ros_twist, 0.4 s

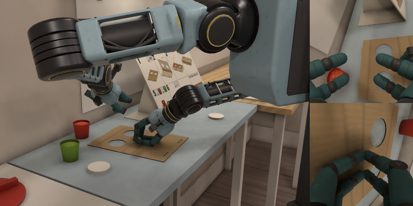R 456 203 873, 57 44 -69, 54 43 72, 0, tips 19 -1 128, 19 9 131, -19 9 131, -19 -1 128. L 510 281 992, 69 -41 -60, -68 -65 -34, 37, tips 19 27 111, 19 -27 111, -19 -27 111, -19 27 111. Base. Camera -490 626 1307, 86 -43 -29, -45 -90 0

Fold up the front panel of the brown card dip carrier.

right_twist: {linear: {x: -0.058, y: -0.043, z: 0.001}, angular: {x: 0.00, y: 0.00, z: 0.00}}
right_gripper: {position: 0.000}
right_thumb: {thumb_x: 0.000, thumb_y: 0.016, thumb_z: -0.014}
right_index: {index_x: 0.000, index_y: -0.022, index_z: -0.027}
right_middle: {middle_x: 0.000, middle_y: -0.021, middle_z: -0.027}
right_ring: {ring_x: 0.000, ring_y: 0.021, ring_z: -0.024}
left_twist: {linear: {x: 0.026, y: -0.049, z: -0.034}, angular: {x: 0.22, y: 0.61, z: -0.16}}
left_gripper: {position: 0.037}
left_thumb: {thumb_x: 0.000, thumb_y: 0.000, thumb_z: 0.000}
left_index: {index_x: 0.000, index_y: 0.000, index_z: 0.000}
left_middle: {middle_x: 0.000, middle_y: 0.000, middle_z: 0.000}
left_ring: {ring_x: 0.000, ring_y: 0.000, ring_z: 0.000}
cmd_vel: {linear: {x: 0.000, y: 0.000}, angular: {z: 0.000}}
